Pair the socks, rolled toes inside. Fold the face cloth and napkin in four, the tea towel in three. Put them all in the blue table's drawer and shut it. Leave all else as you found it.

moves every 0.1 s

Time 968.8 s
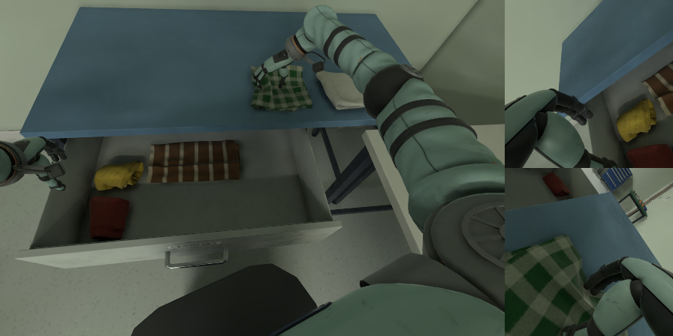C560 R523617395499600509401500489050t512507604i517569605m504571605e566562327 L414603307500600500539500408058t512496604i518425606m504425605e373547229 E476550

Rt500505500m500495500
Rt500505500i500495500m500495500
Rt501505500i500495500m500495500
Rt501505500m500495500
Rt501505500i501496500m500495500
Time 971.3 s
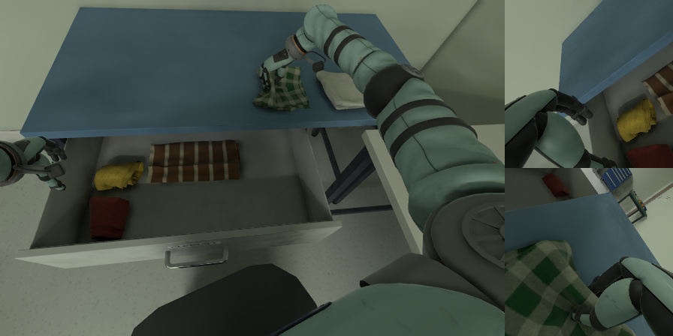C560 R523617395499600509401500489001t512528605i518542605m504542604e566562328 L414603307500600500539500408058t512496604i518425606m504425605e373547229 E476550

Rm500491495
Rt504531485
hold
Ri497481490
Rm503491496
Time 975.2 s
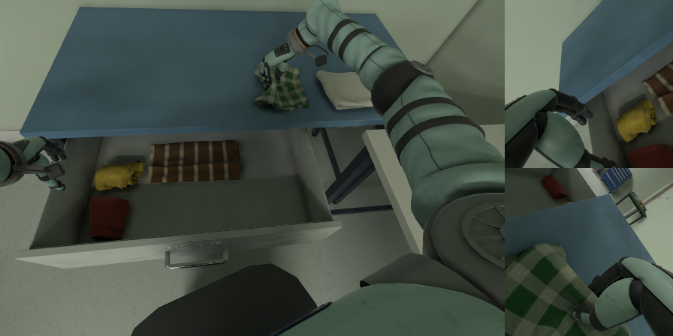C560 R523612395499600509401500489001t513528605i518542605m507542605e569560327 L414602306500600500539500408058t512496604i518425606m504425605e373547229 E476550

R500487498
R500487498 L500499499
R500487497
R501487497
R501487497
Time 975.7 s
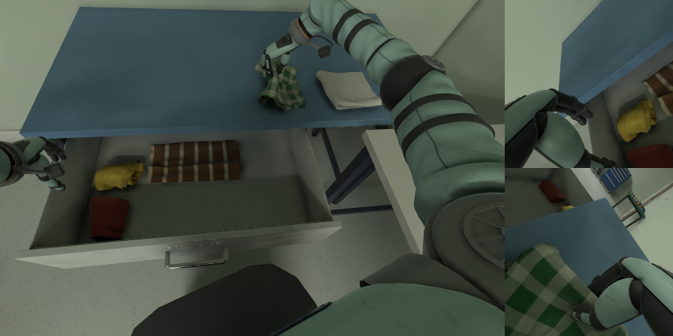C560 R523607394499600509401500489001t513528605i518542605m507542605e572557327 L414603306500600500539500408058t512496604i518425606m504425605e373547229 E476550

R500487497e501492501
R500487496
R501487496
R501488495
R500488495
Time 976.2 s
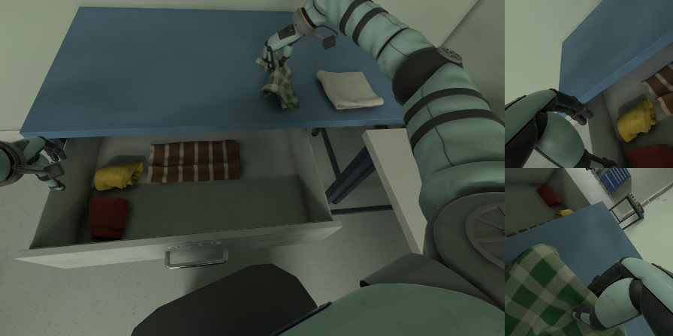C560 R524600393499600509401500489001t513528605i518542605m507542605e575553327 L414602306500600500539500408058t512496604i518425606m504425605e373547229 E476550

R500487495
R500488494
R501489495
R501491496
R500493496
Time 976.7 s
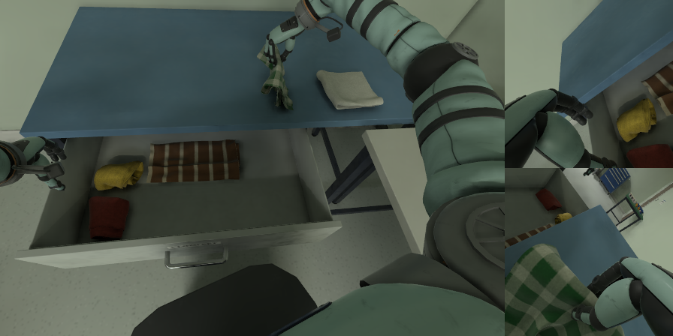C560 R524594391499600509401500489001t513528605i518542605m507542605e578551326 L414602306500600500539500408058t512496604i518425606m504425605e373547229 E476550

hold
hold
hold
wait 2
R500498498
hold
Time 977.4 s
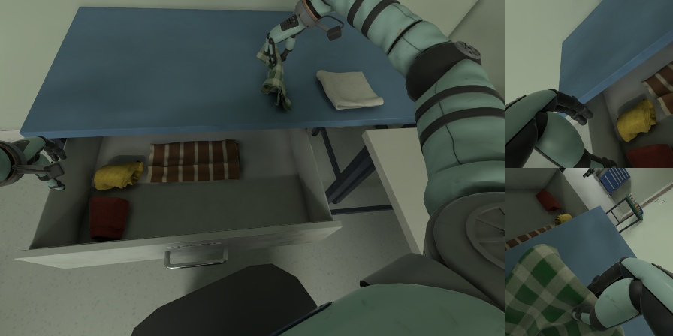C560 R524594390499600509401500489001t513528605i518542605m507542605e578551326 L414602306500600500539500408058t512496604i518425606m504425605e373547229 E476550

R500498498
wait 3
R499495495
R499492489
R498489483
R498487478
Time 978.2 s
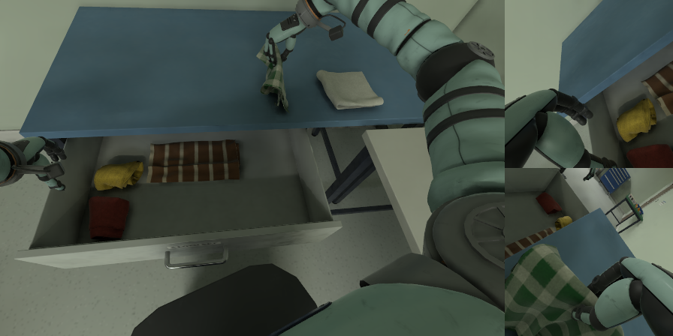C560 R523591386499600509401500489001t513528605i518542605m507542605e583549325 L414603306500600500539500408058t512496604i518425606m504425605e373547229 E476550

R497486474
R496487472
R495491472
R494494471
R494497470
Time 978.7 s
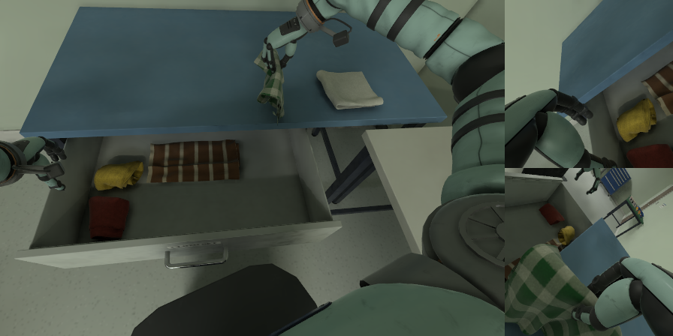C560 R520586372499600509401500489001t513528605i518542605m507542605e593546320 L414603306500600500539500408058t512496604i518425606m504425605e373547229 E476550

R494498470e511493493
R494499470
R494499470499500500500
R494500471499500499500
R493500471
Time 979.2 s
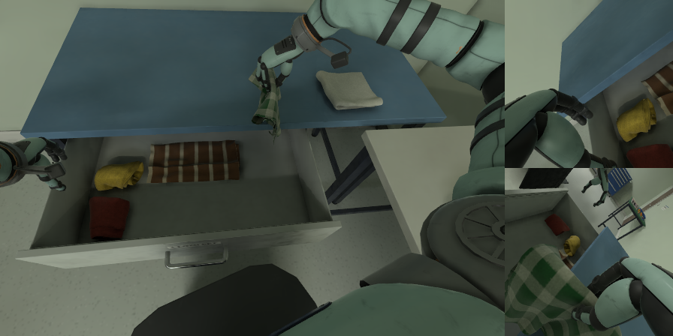C560 R517587356500600509401501490001t513528605i518542605m507542605e600542315 L413603307500600500539500408058t512496604i518425606m504425605e373548229 E476550

R492500471500500499500
R493500471
R492500471
R492500471499499499500
R491500471
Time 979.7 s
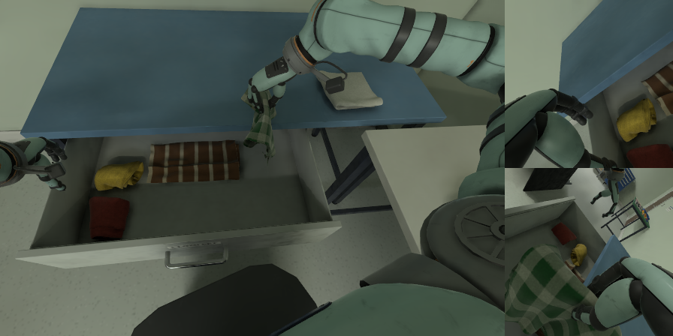C560 R513588342501600509401502490001t513528605i518542605m507542605e602540314 L413603307500600500539500408058t512496604i518425606m504425605e373548229 E476550

R490501472500500499500
R489502473500500498500
R487503473500500498500
R486507475500500498500
R485512479500500498500
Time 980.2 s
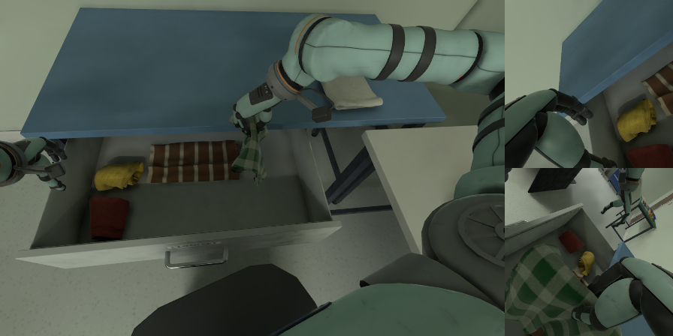C560 R506591326505599510401506490001t513528605i518542605m507542605e599542316 L413603307500600500539500408058t512496604i518425606m504425605e373548229 E476550

R486516481500500497500
R487518483500499497500
R487520485500499497500
R488522486501500497500
R489523488501500497500
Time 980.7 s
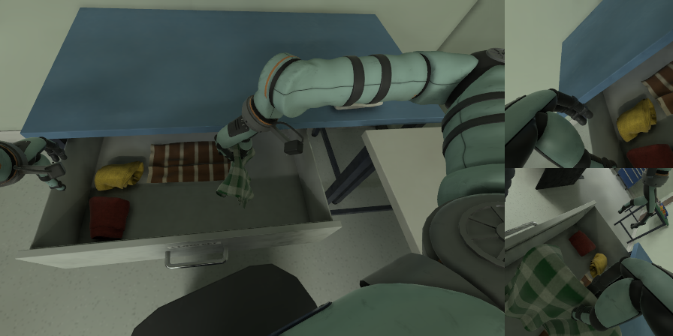C560 R499602318511599510401512489001t513528605i518542605m507542605e589550322 L413603307500600500539500408058t512496604i518425606m504425605e373548229 E476550

R489523490500500497500
R489524491500500497500
R490525492501500496500
R490525494501500496500
R490525495501500496500
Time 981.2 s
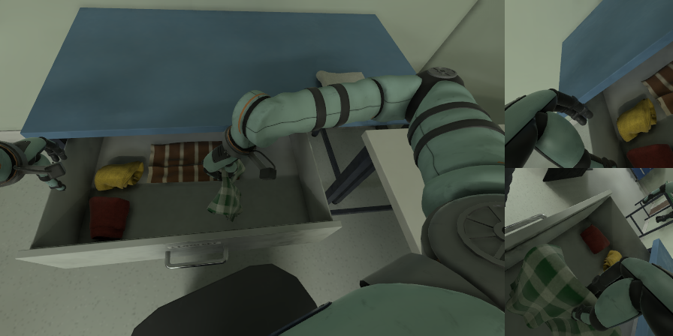C560 R493617313518598510403519489001t513528605i518542605m507542605e579561324 L413603307500600500539500408058t512496604i518425606m504425605e373548229 E476550

R491526495501500495500
R492526496501500495500
R494525496501500496500
R495523497501500496500
R496518498501500496500
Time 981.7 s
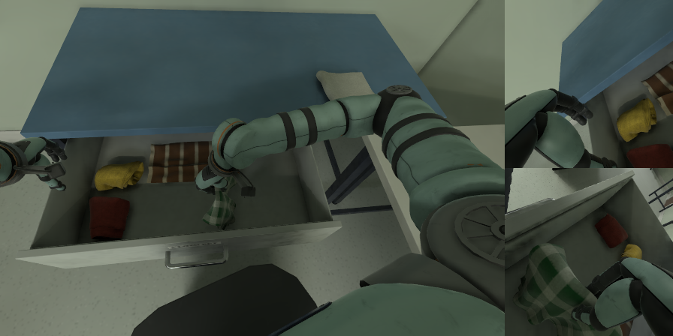C560 R489632312527595512405529490001t513528605i518542605m507542605e570570324 L414603307500600500539500408058t512496604i518425606m504425605e373548229 E476550

R498511498
R499505499500500499500
hold
hold
R501498499
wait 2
